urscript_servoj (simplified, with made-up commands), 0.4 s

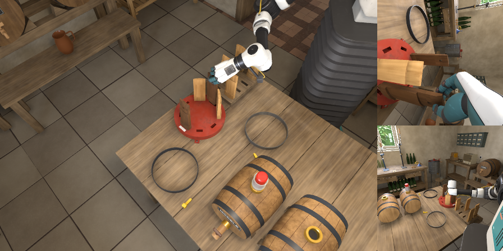R joints -10 54 97 -3 -82 32, 326 -644 1000, -41 -58 -71, 82 -57 0, 8, tips 15 34 124, 24 58 125, 7 57 125, -10 43 56, -22 42 51. Torso joints 454. Base. Camera 1128 -551 1909, -50 -14 -85, -20 98 -5
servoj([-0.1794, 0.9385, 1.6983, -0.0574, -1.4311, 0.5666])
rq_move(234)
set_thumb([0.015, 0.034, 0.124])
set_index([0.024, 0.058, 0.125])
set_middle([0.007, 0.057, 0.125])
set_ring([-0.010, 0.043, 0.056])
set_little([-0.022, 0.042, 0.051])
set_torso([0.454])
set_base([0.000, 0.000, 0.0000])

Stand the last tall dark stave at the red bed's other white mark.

servoj([-0.1867, 0.9366, 1.6980, -0.0624, -1.4215, 0.5766])
rq_move(255)
set_thumb([0.016, 0.052, 0.118])
set_index([0.022, 0.049, 0.122])
set_middle([0.006, 0.046, 0.120])
set_little([-0.021, 0.041, 0.051])
set_base([0.000, 0.000, -0.0001])
